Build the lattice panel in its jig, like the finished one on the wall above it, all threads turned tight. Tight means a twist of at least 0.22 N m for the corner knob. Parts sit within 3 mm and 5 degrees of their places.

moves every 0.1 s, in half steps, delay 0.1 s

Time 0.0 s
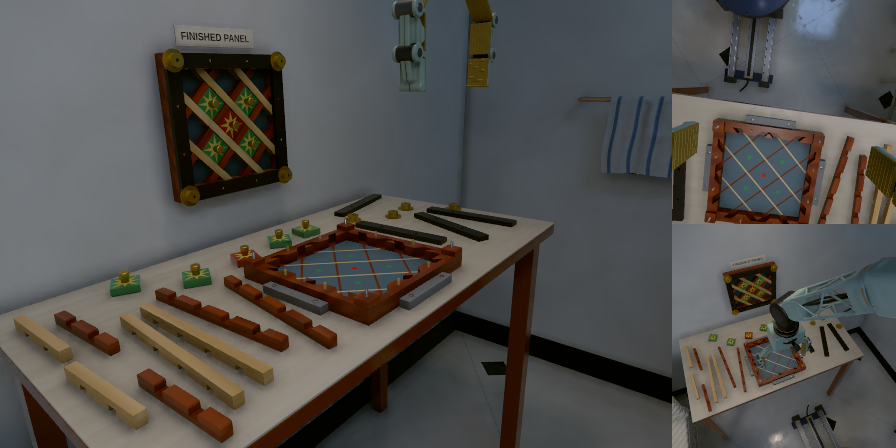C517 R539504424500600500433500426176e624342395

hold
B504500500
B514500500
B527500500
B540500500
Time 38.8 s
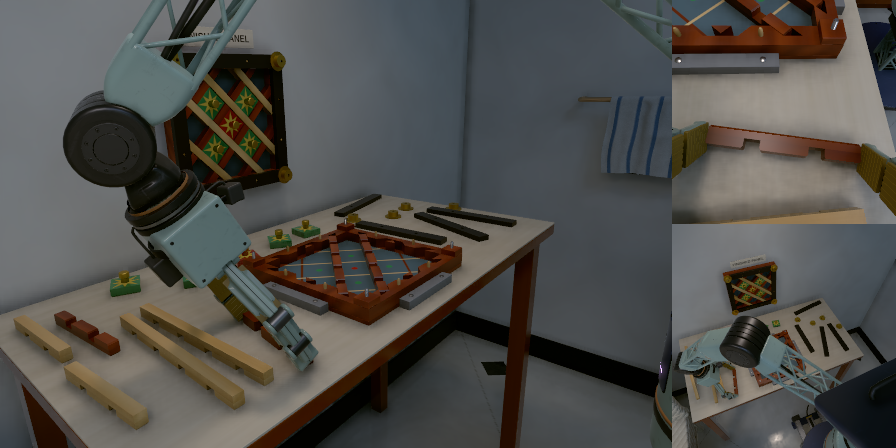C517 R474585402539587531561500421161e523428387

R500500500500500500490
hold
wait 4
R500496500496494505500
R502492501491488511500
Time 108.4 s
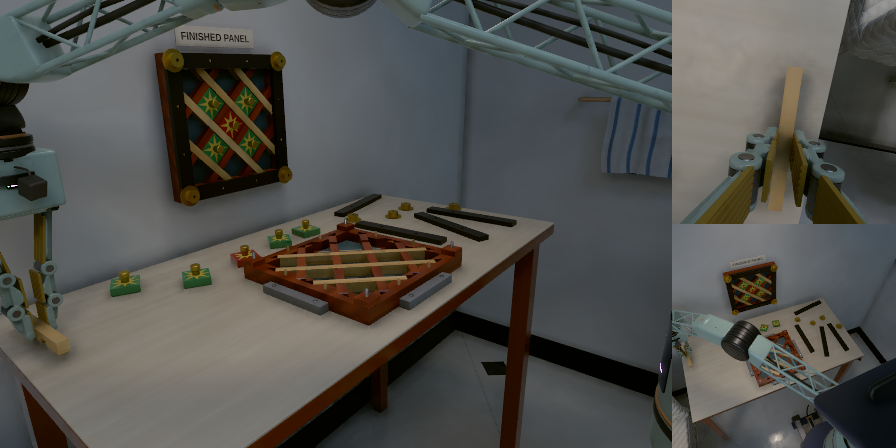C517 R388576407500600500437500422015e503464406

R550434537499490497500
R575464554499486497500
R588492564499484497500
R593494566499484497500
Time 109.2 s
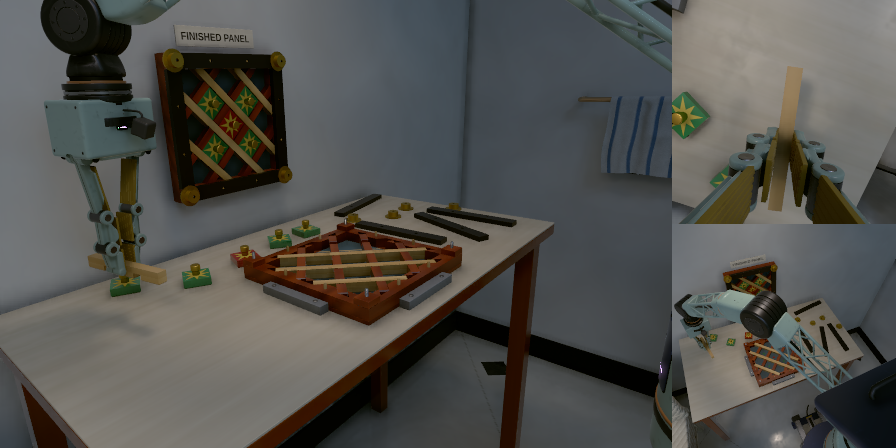C517 R416563428498600500453498412015e524426417

R592498566501484494500
R590500565501484494500
R592500566502484496500
R592500566502484496500
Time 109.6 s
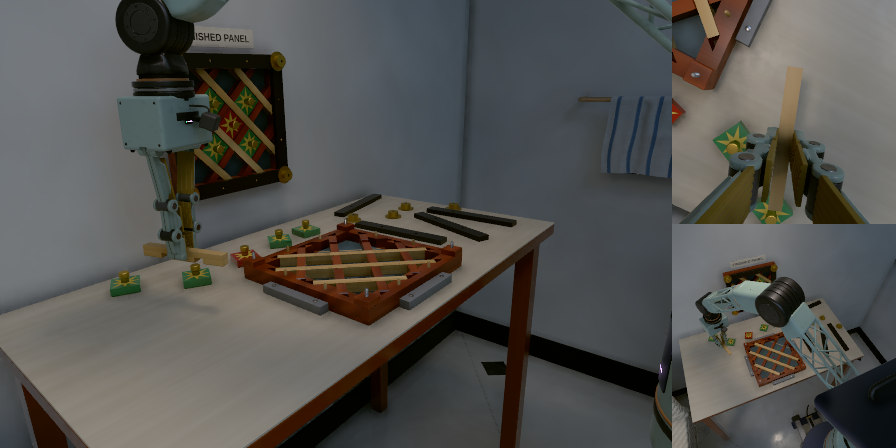C517 R436563441499600499464499407015e534414425

R591498567502484496500
R589498567502484496500
R590498565502484496500
R590500565502484496500
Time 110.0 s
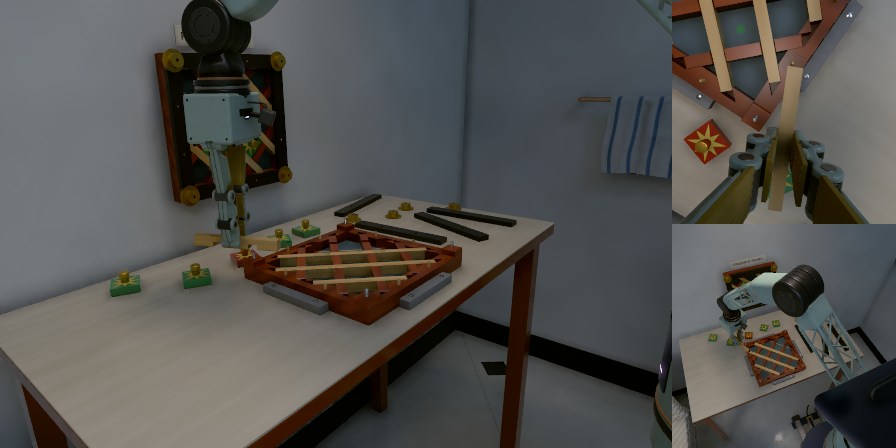C517 R452563453498600500474499404015e545404432

R590500565502484496500
R592500566502484496500
R592498566502484496500
R589500567502484496500
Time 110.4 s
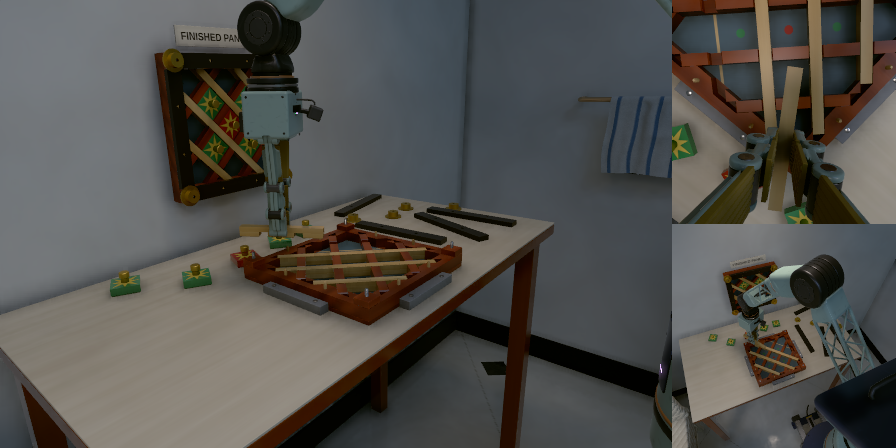C517 R474563468498600500487499401015e556397440

R589500567502484496500
R589502567502484496500
R586514563502484496500
R574528556502486496500
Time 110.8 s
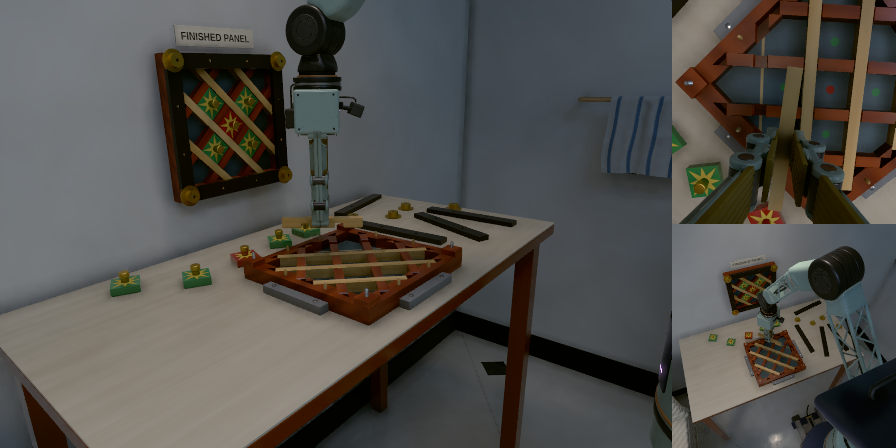C517 R491563480498600499497499400015e566392447

R548544536502492496500
R522544516
R505532504
R499512502
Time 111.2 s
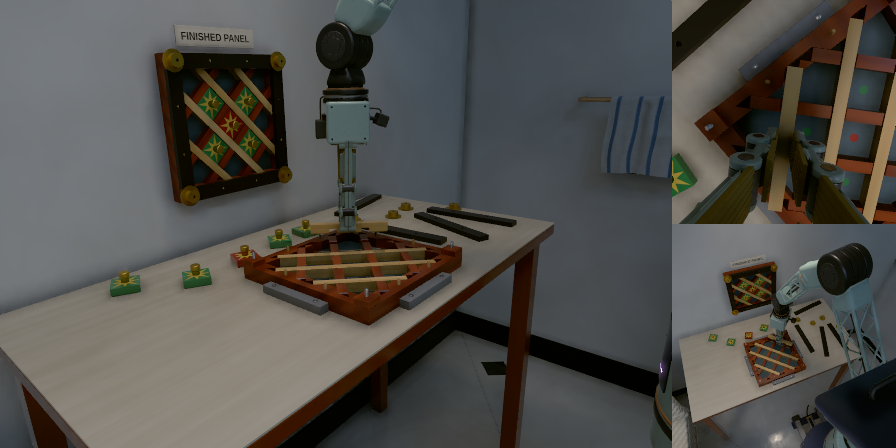C517 R504570490499600499505499400015e568393454

hold
hold
R498506499
R498514499
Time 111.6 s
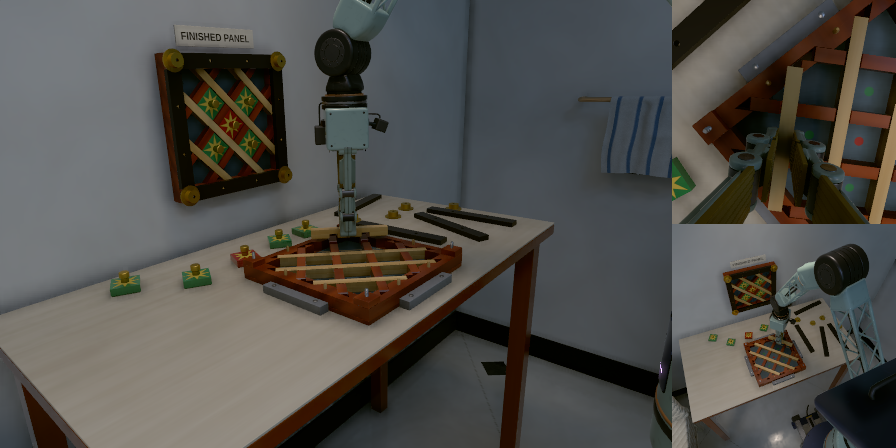C517 R504572490500600500505500400015e567394454

R500518500
R500518500
R500520500
R500522500
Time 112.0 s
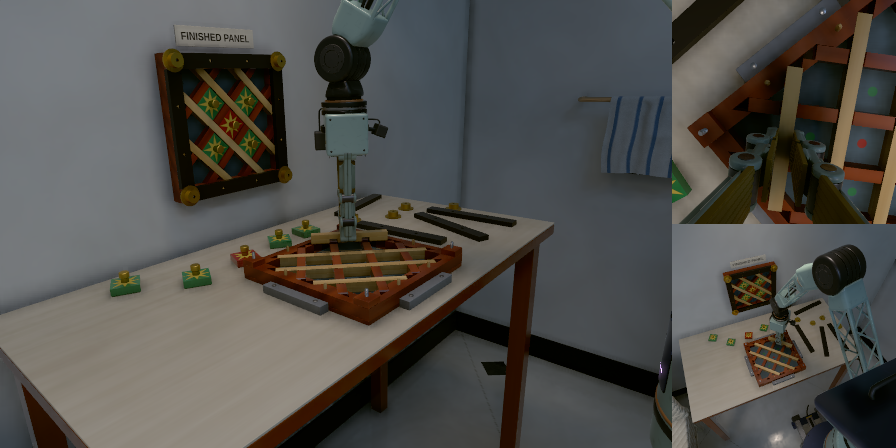C517 R504575490500600500505500400015e565396455

R500520500
R500516500
R500510500
hold
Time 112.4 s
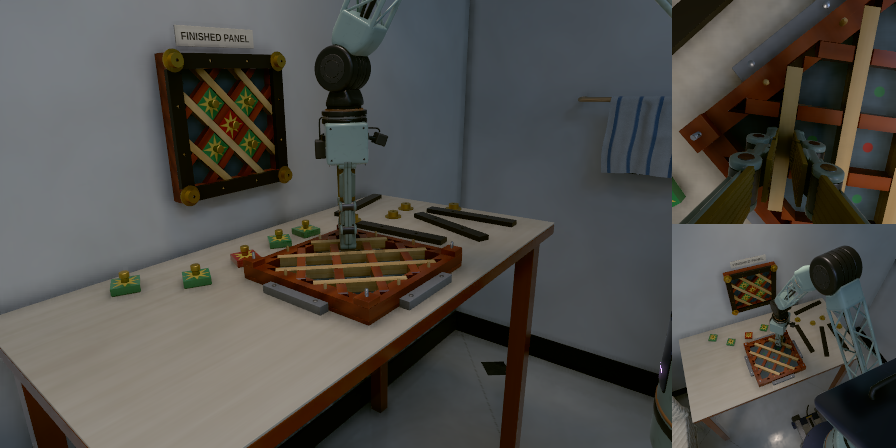C517 R504579490500600500505500400015e563398457

hold
hold
R500500500500500500510
hold
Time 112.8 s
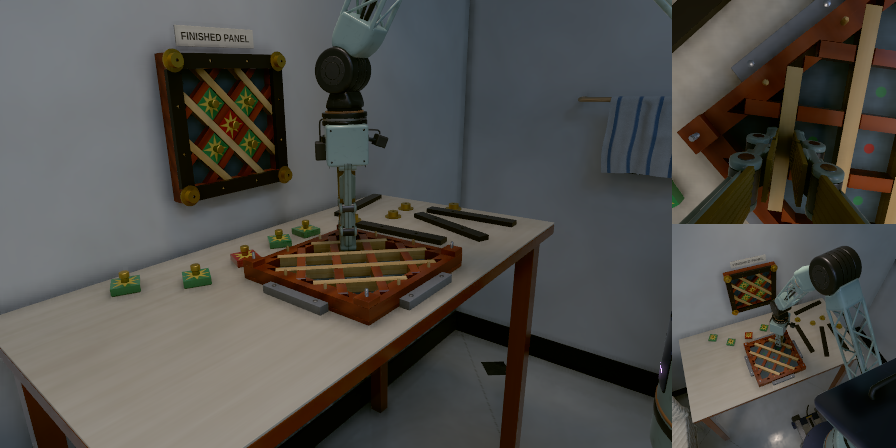C517 R504580490500600500505500400015e563398457

hold
hold
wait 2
R500474500
R497446501
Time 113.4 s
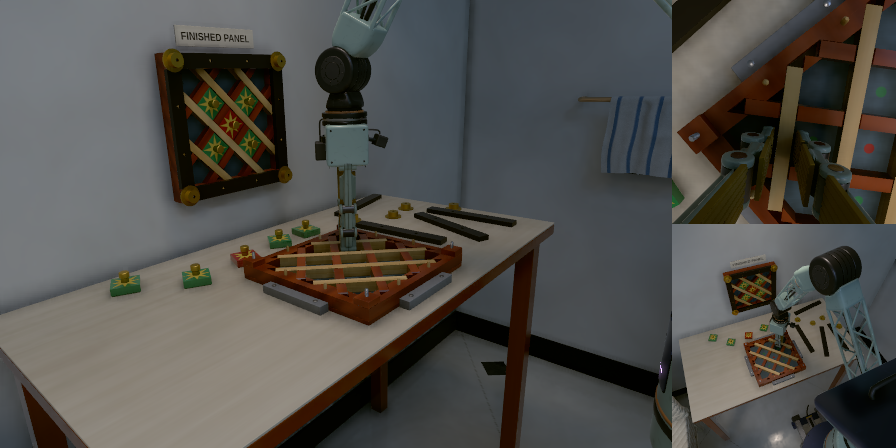C517 R504580490500600500505500400025e563398457

R483420508500510500500
R462420518500522500513
R432444532499538497500
R409474544498552499500
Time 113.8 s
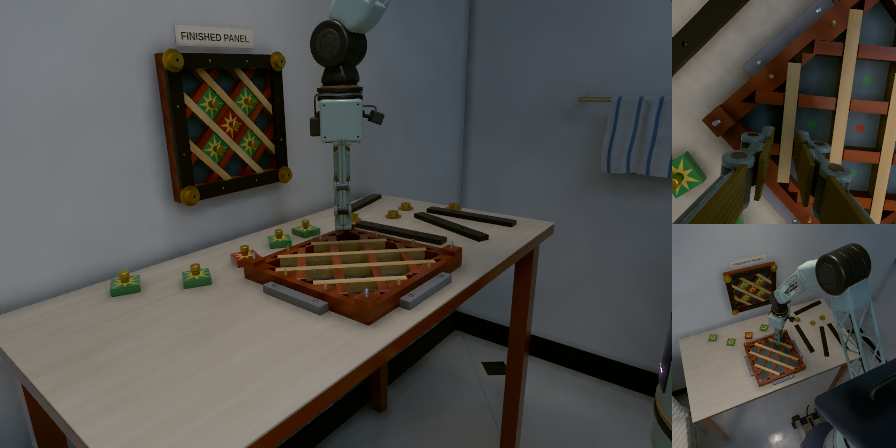C517 R500566492499600500498500400026e569392453

R396498549500558500500
R395500551502560501500
R396506549502560501500
R403516548501556503500
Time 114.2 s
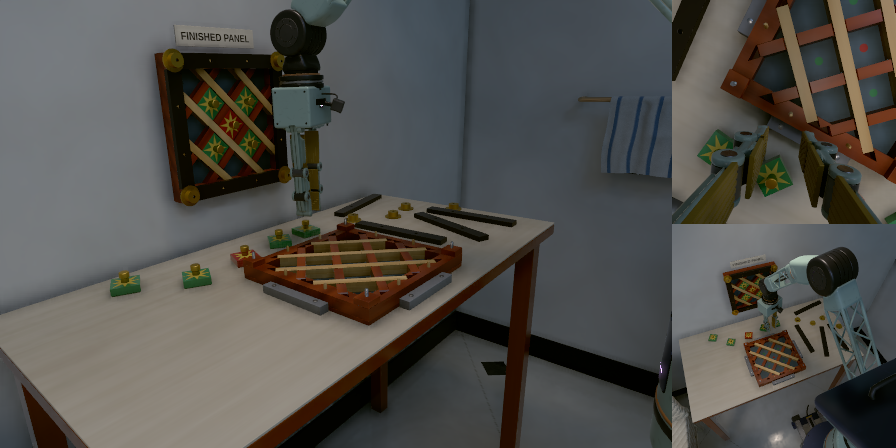C517 R484562500501600500465500406038e559401458

R429526535502540505500
R456534520502524505500
R483526510
R494512504
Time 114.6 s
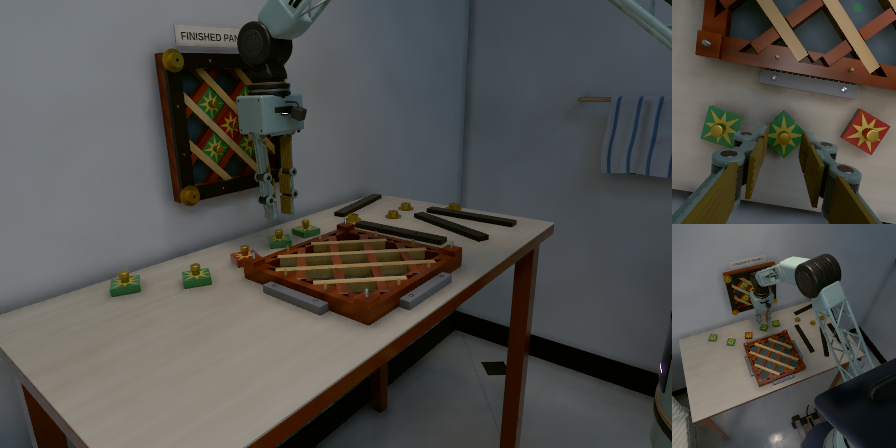C517 R466566508501600499434500425038e549413463

hold
R500500500
R500504500
R500522500
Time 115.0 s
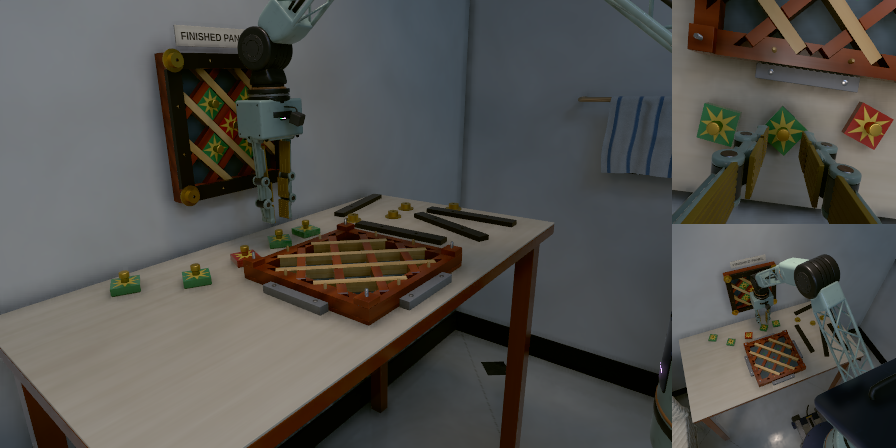C517 R465568508500600500434500425038e549413463

R500540500
R499548502
R500538500
R500524500
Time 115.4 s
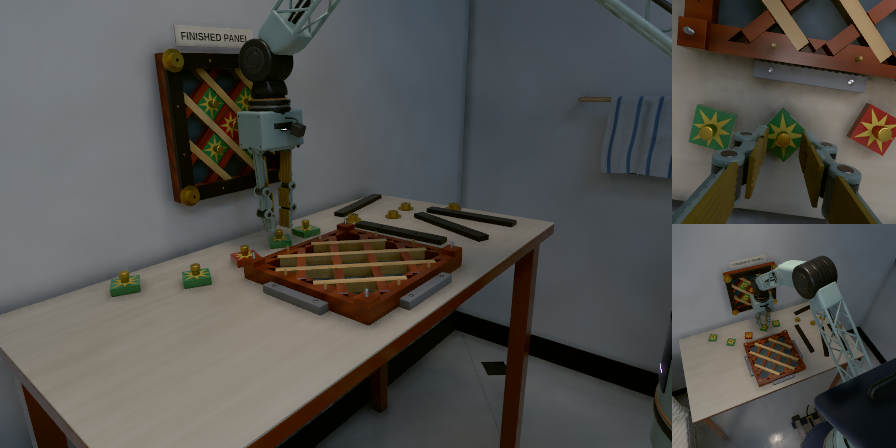C517 R465573508500600500434500425038e546416464

hold
hold
R500498500500500500462
hold
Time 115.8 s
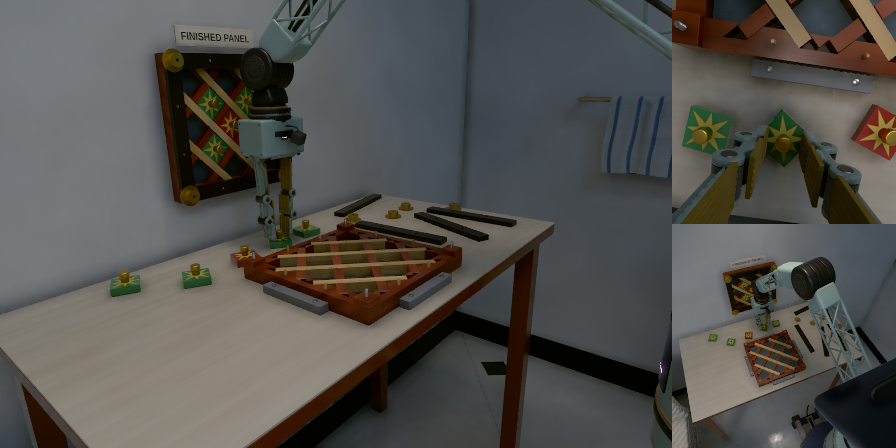C517 R465577508500600500434500425038e545418465

hold
hold
hold
hold
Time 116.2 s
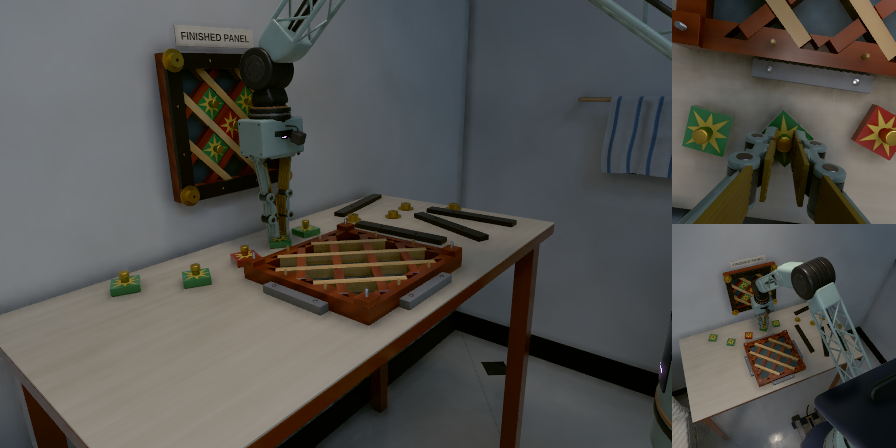C517 R465577509500600500434500425017e545418465

hold
hold
R500474500
R503446499
R509416493500502500500
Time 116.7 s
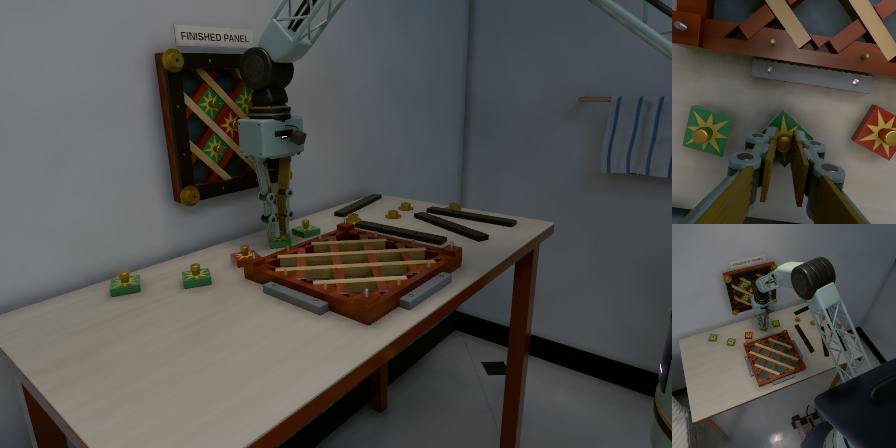C517 R465576509500600500434500425016e546417464

R522412485500504500500
R549432467501506498500
R576464450499508497500
R590490438499510497500
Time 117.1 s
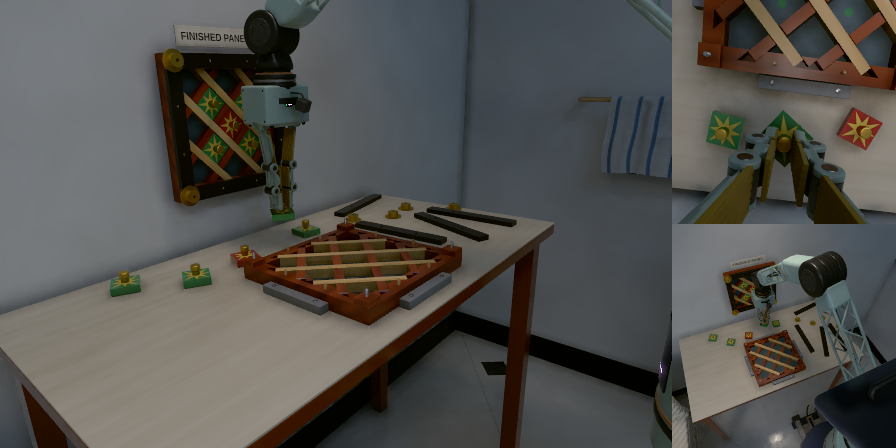C517 R468561506499600501432500427016e555405459

R592496437499512497500
R592500437497510497500
R592504439495510496500
R586514441495510496500
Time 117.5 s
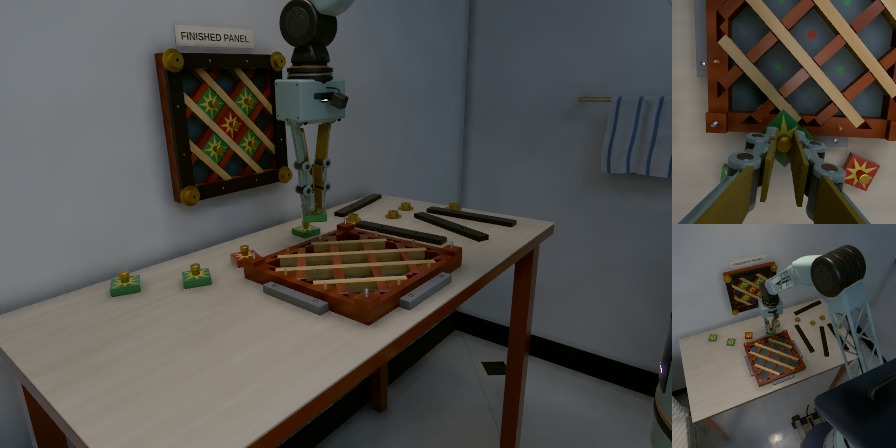C517 R489559492498600502426500432016e567393451

R577530448498510495500
R549542467
R522546485
R505530498497500497500
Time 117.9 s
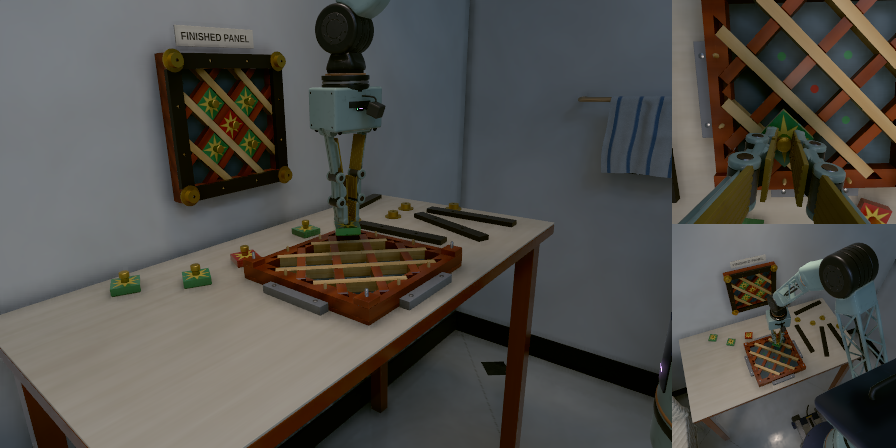C517 R505564482499600501422500437016e572388447

hold
R500498500
hold
hold
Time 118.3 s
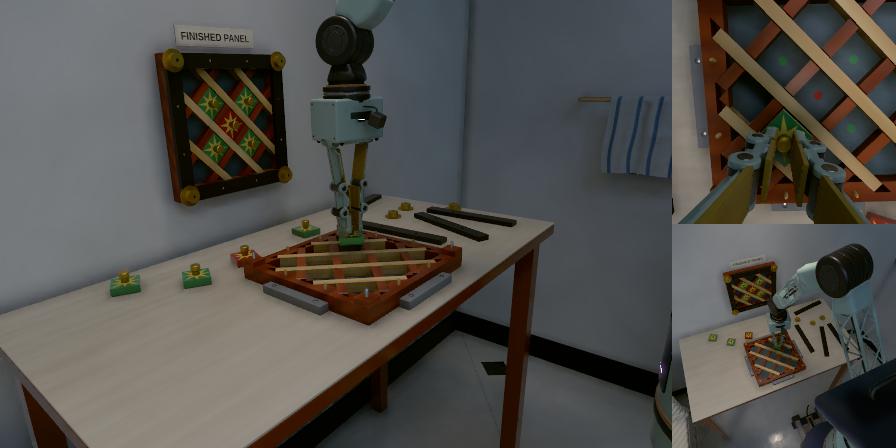C517 R505568482500600500422500437016e570390448

hold
R500506500
R500514500
R500518500
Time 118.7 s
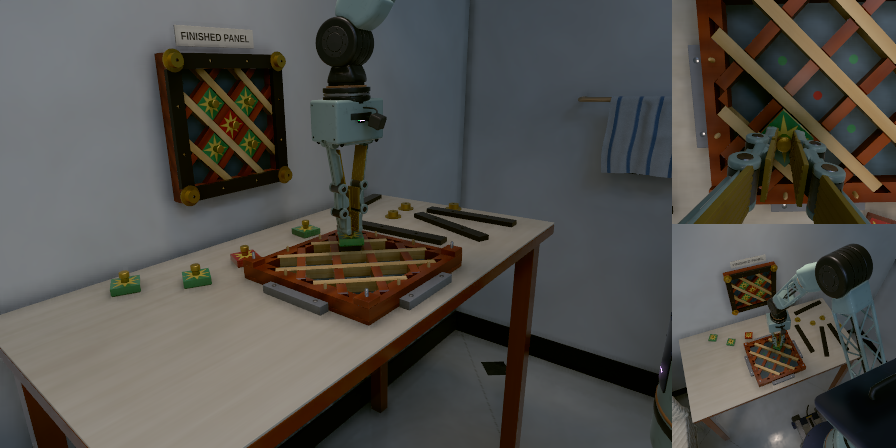C517 R505568482500600500422500437016e569390448

R500516500
R500520500
R500524500
R500522500
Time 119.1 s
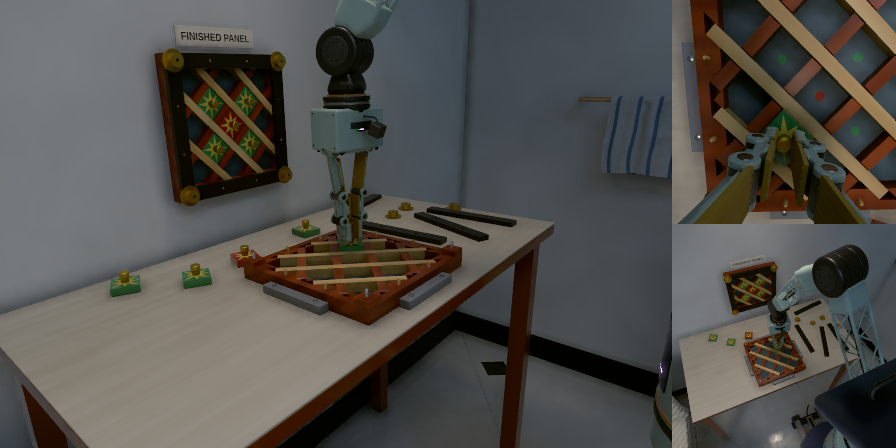C517 R505573482500600500422500437016e567392450

R500514500
R500508500
hold
hold
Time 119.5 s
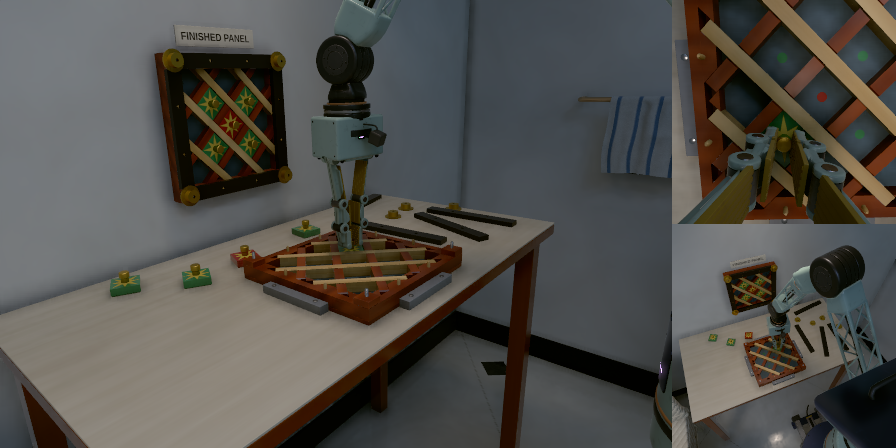C517 R505576482500600500422500437016e565394451

R500500500500500500512
hold
hold
hold
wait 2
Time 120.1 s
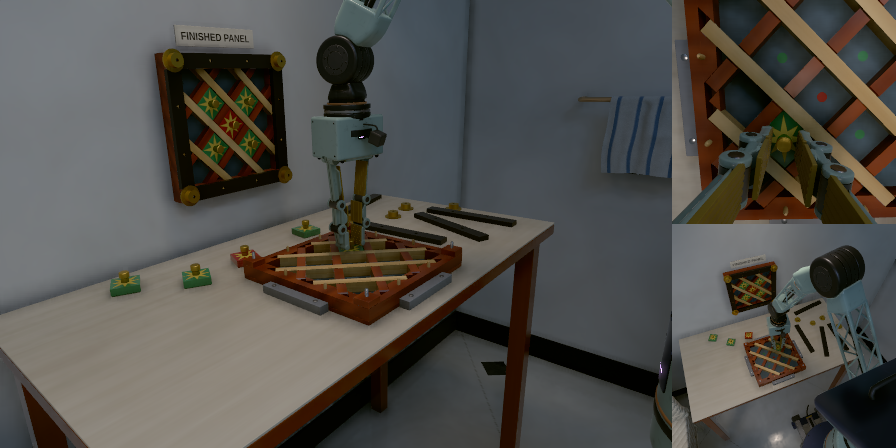C517 R505576482500600500422500437029e565394451

R500478500
R498454506
R485436524500498500500
R473442547500496500510
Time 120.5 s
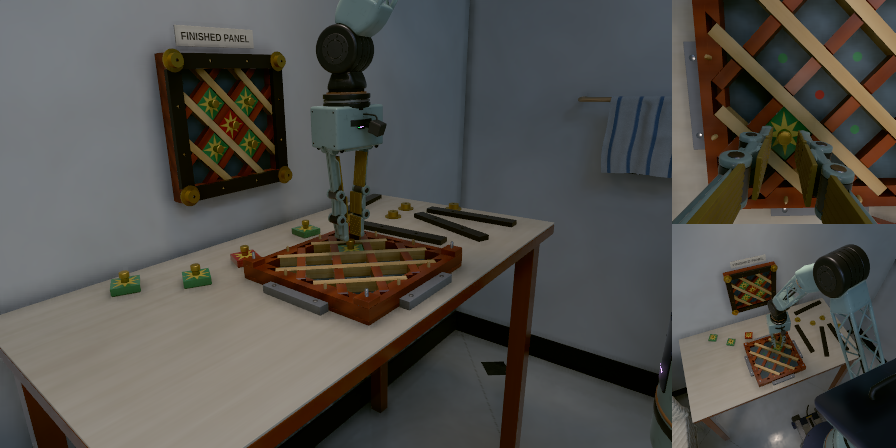C517 R505571482500600500422500437029e568392449

R460462568498492499500
R454484582500490500500
R448502591500490500500
R448504591502492501500
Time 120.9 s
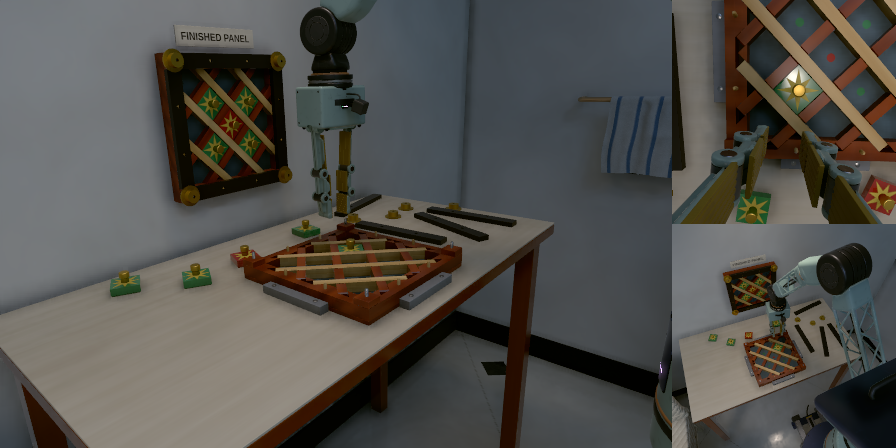C517 R496562497500600499426500433039e569393454

R447502593502492501500
R449502589502490501500
R451508588504490502500
R454516581504492502500
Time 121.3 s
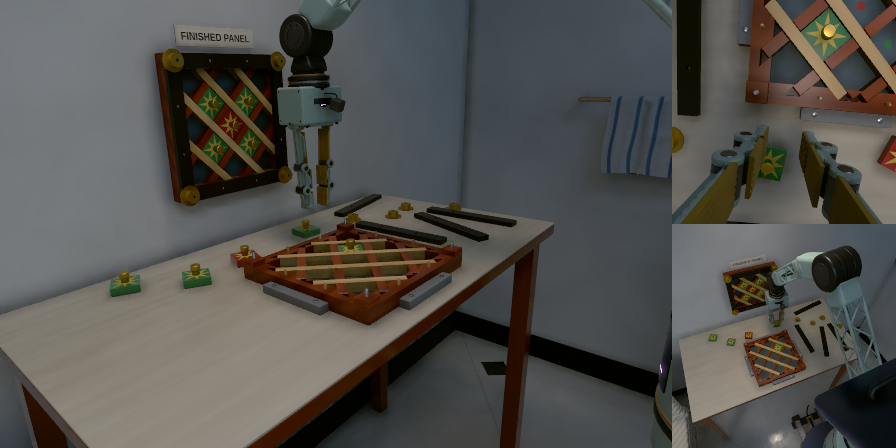C517 R486562516501600498431500428039e562402465

R467526557503494503500
R481534533
R493524512
R497510503
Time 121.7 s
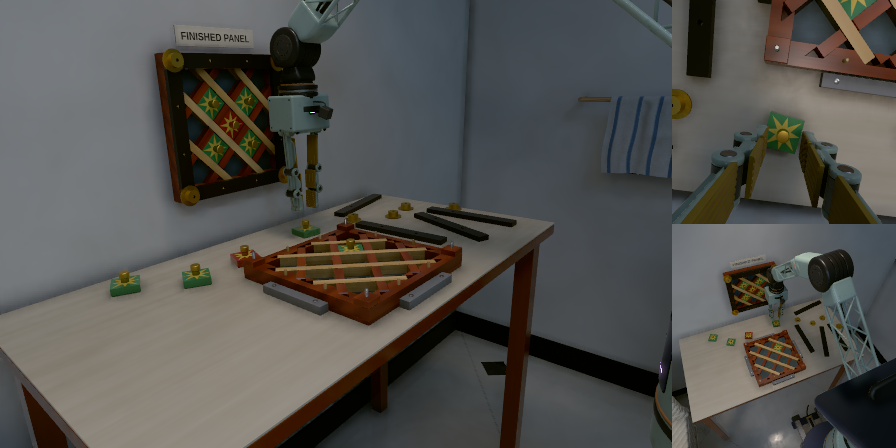C517 R480568526501600498433499426039e557411473

R500500500504500502500
R500500500
hold
R500504500
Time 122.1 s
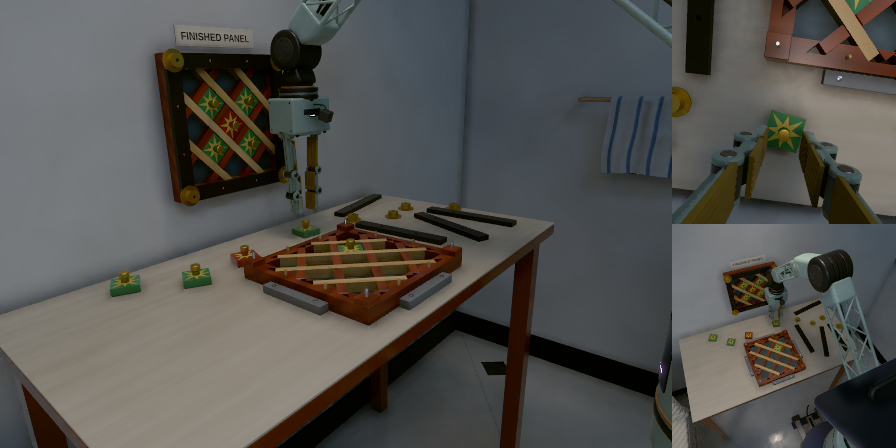C517 R480568526500600500433500426039e557411473

R500520500
R500540500
R498548499
R498540499
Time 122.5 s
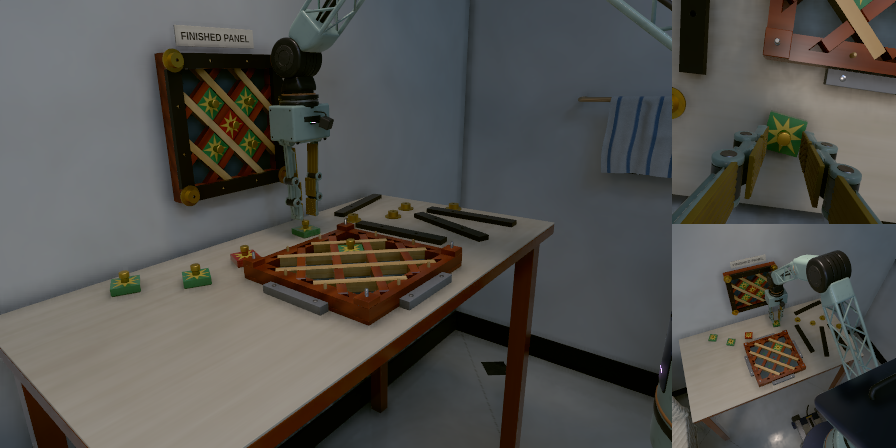C517 R480572526500600500433500426039e555413474

R500522500
hold
hold
R500500500500500500462
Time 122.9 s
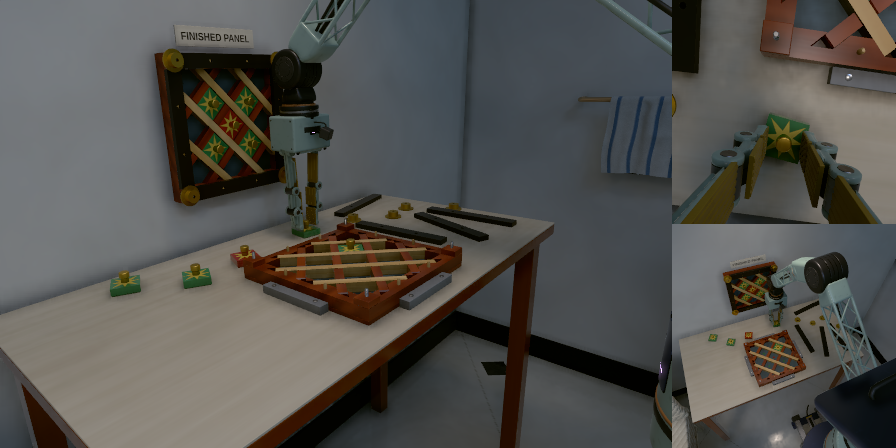C517 R479578526500600500433500426039e553416475

R500500500
hold
hold
hold
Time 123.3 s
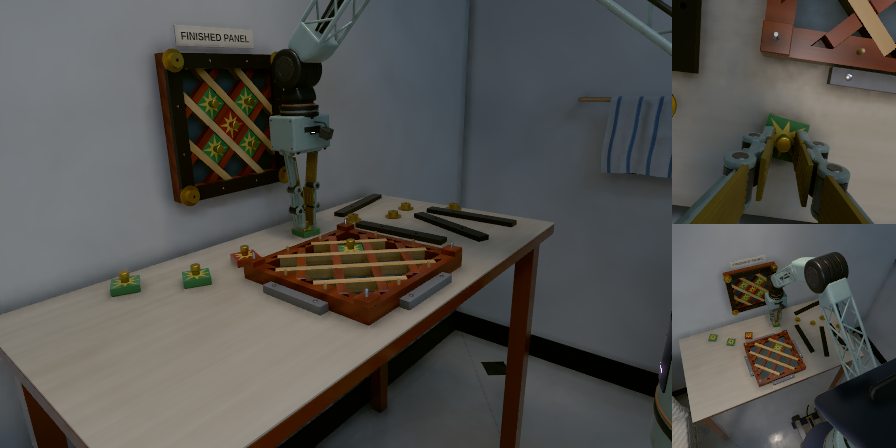C517 R480577526500600500433500426023e553416475

hold
hold
hold
R500478500
R501452498
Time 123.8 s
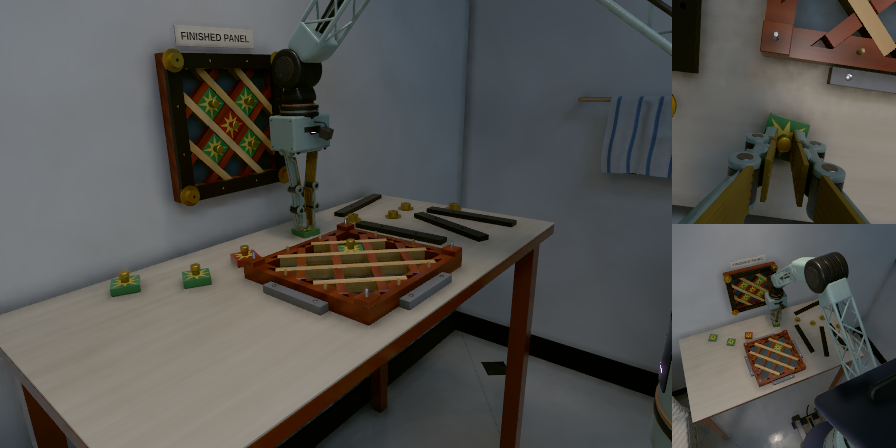C517 R480577526500600500433500426016e553416475

R501422494500502500500
R503414484500506500500
R507430453500514500500
R512458422498522499500
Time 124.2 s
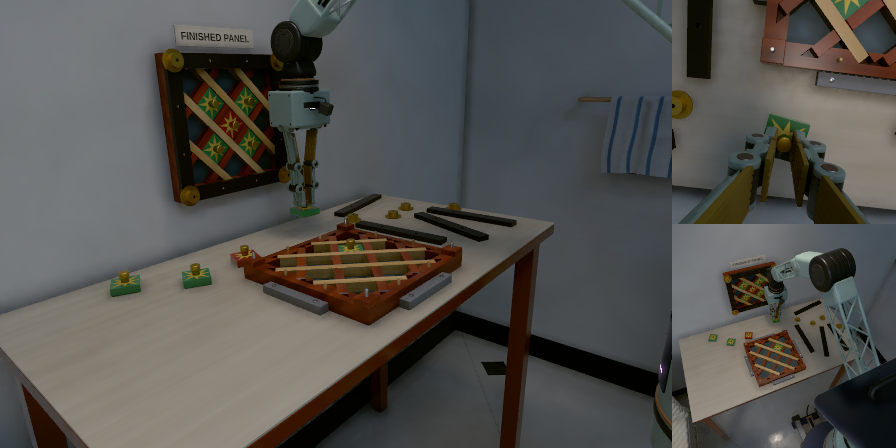C517 R480564525499600500432500427016e558409471

R514484406499526497500
R517494401499528497500
R516498398498530499500
R516500398496530498500
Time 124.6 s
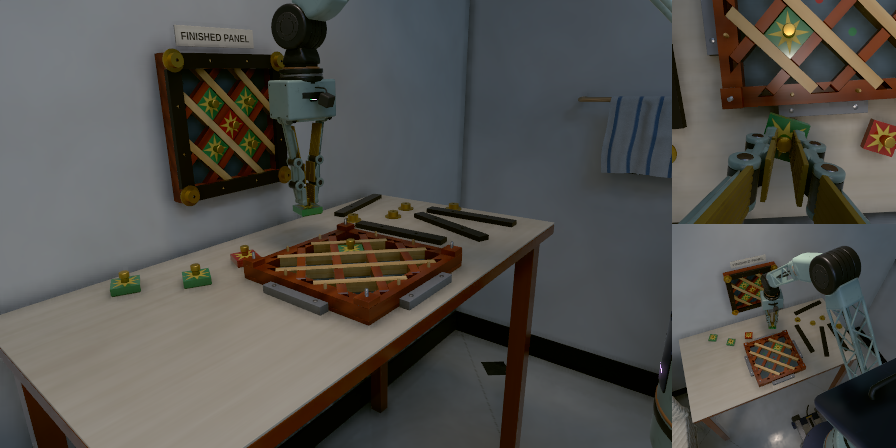C517 R483559504499600502418500442016e562399459

R518500399496530498500
R517500401496530498500
R517498401496528498500
R514502402496528498500
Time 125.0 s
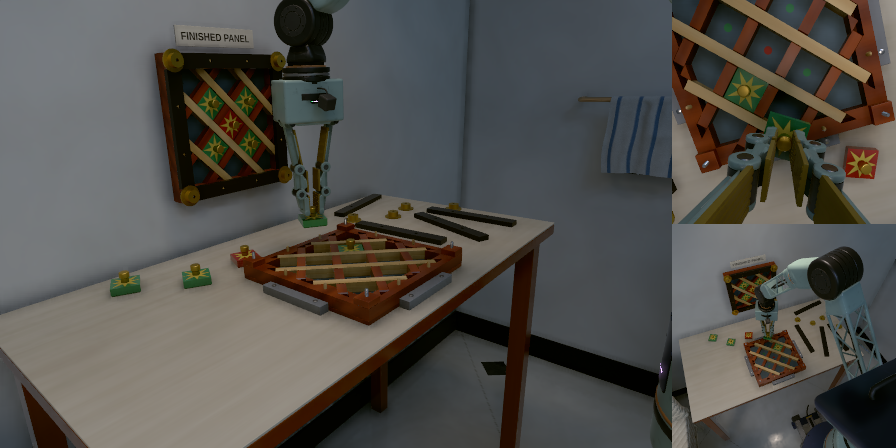C517 R486559483499600502408500462016e564393447

R514518408496526498500
R512534420496522498500
R506544450496514500500
R503540477496506500500
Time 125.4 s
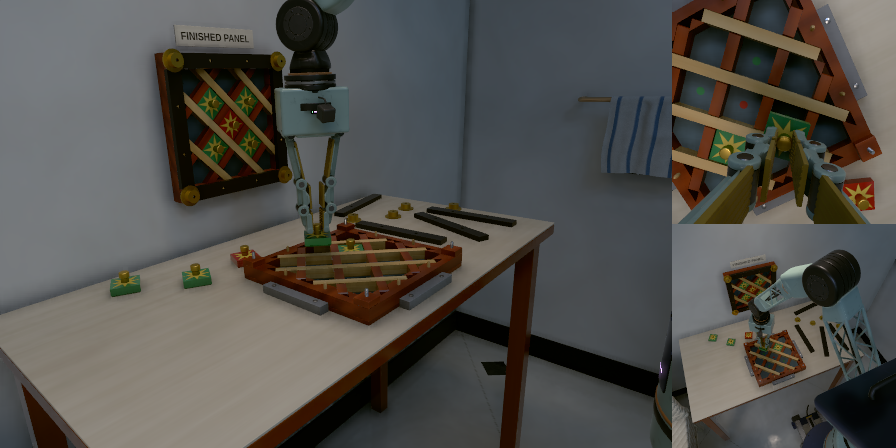C517 R489563465500600502402500478016e564390437

R502526496496502500500
hold
R499500502
hold
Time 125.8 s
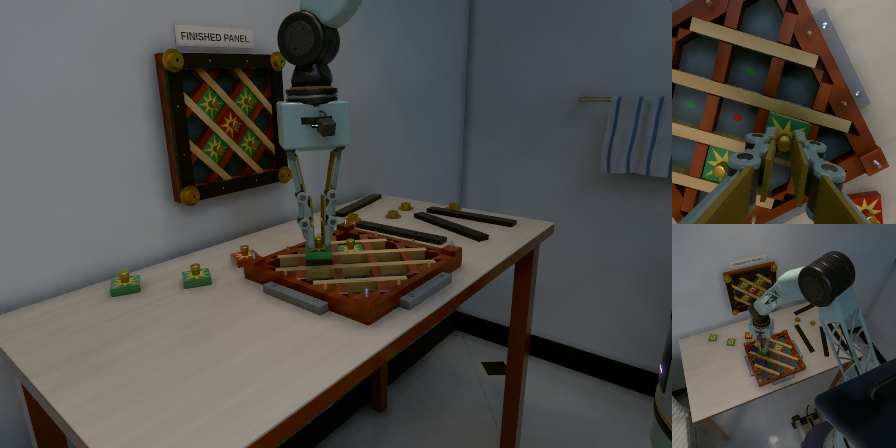C517 R489568464500600500402500480016e561393438

hold
hold
R500506500
R500512500
R499516502
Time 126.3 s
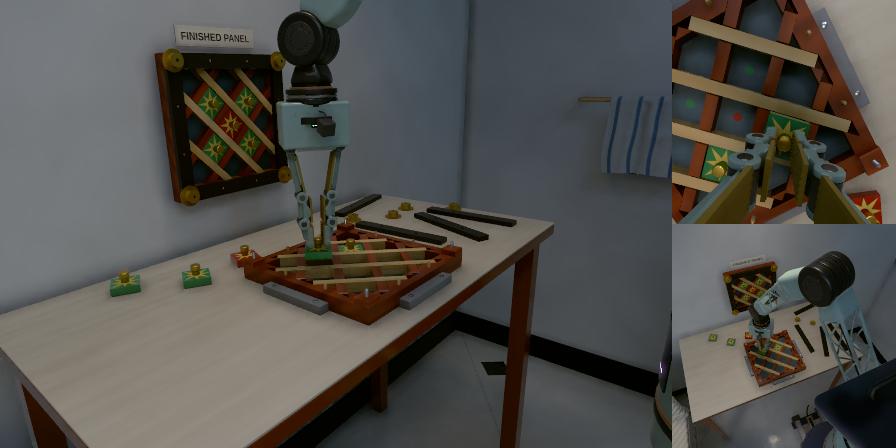C517 R489568464500600500402500480016e561393438

R502516501
R500520500
R500524500
R500522500
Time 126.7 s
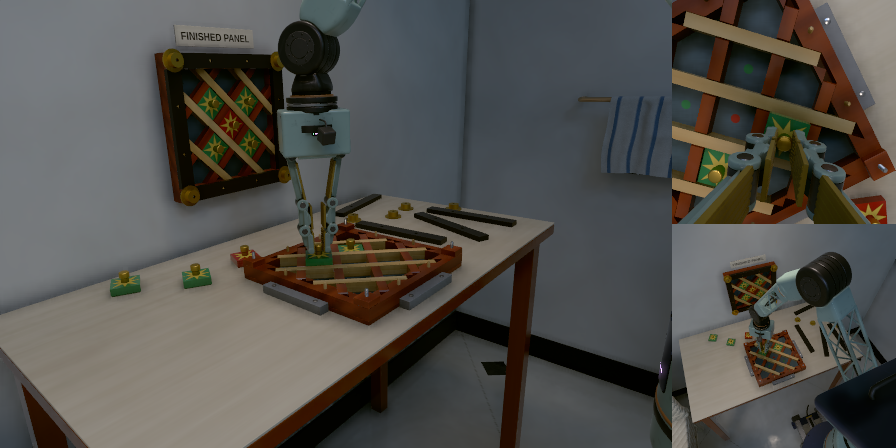C517 R489572464500600500402500480016e559395439

R500518500
hold
R500502500
hold
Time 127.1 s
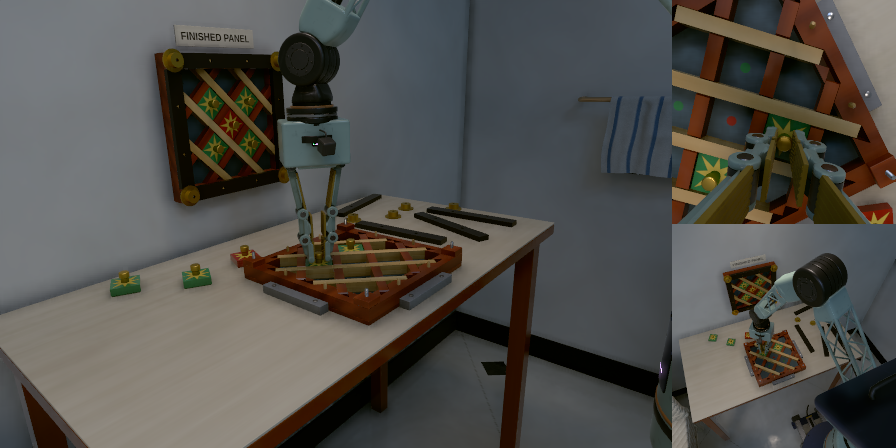C517 R489576464500600500402500480016e556397440

hold
R500500500500500500512
hold
hold
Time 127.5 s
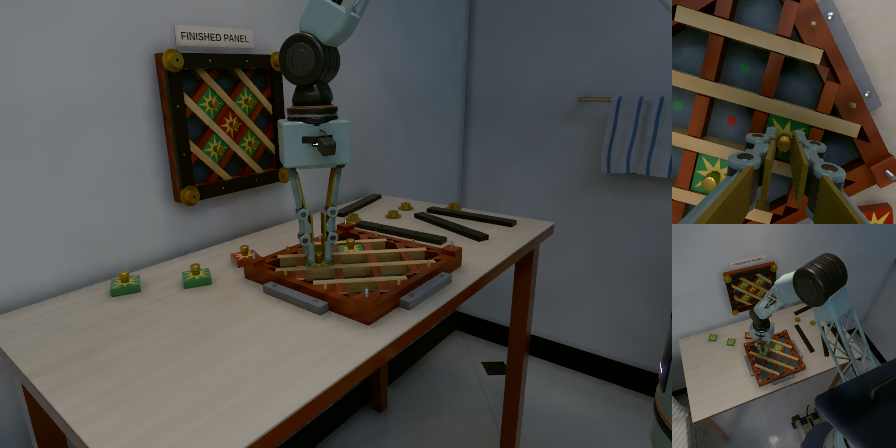C517 R489576464500600500402500480020e556397440

hold
hold
hold
R500478500
R495454502500498500500
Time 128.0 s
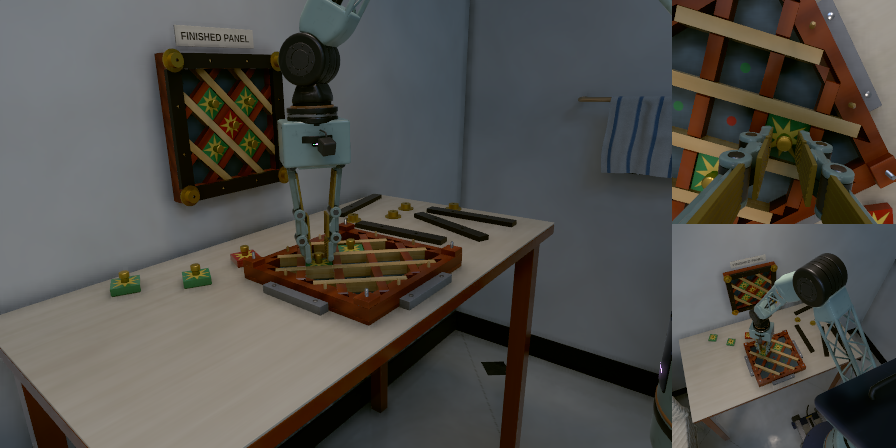C517 R489575464500600500402500480029e556397440

R478436510500488500500
R456440520501478498510
R436462531501472498500
R426484536500468500500
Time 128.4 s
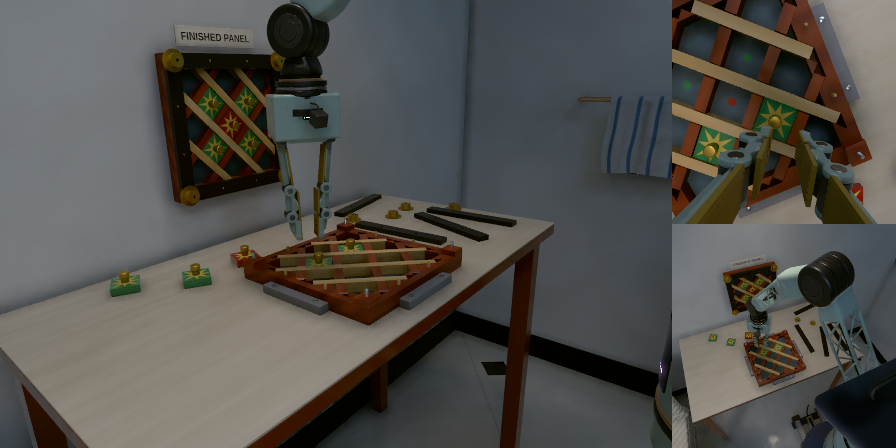C517 R483563467500600500405500470034e561393438

R422502538500464500500
R423502537500464500500
R423502537501464503500
R421504538501464503500
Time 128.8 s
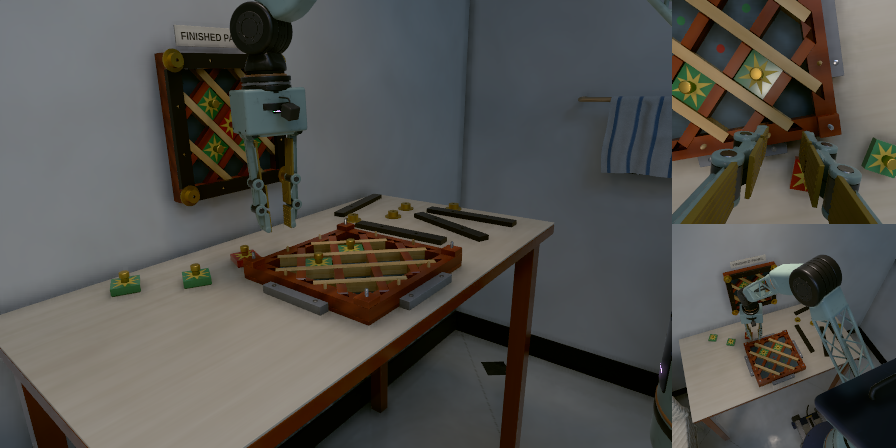C517 R467562474501600500415501447039e553401442

R423508537501464503500
R429516533501468503500
R450526524500478504500
R470532513502486505500
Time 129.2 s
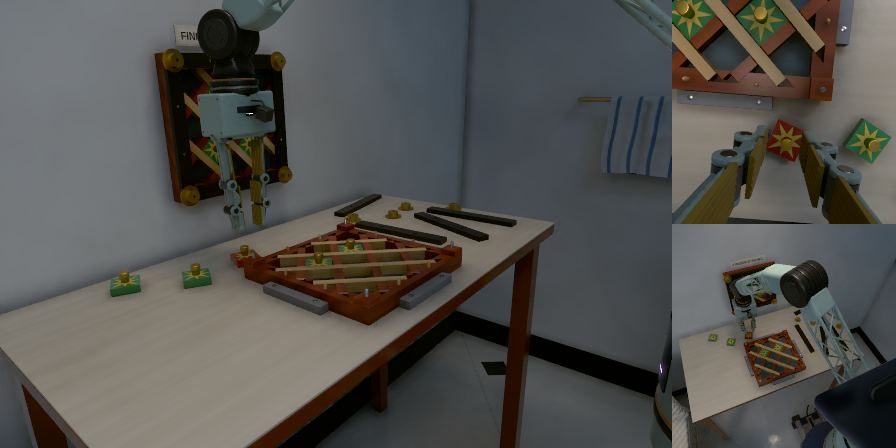C517 R454563481502600499429501430039e543411447

R487526505
R496510500
hold
hold
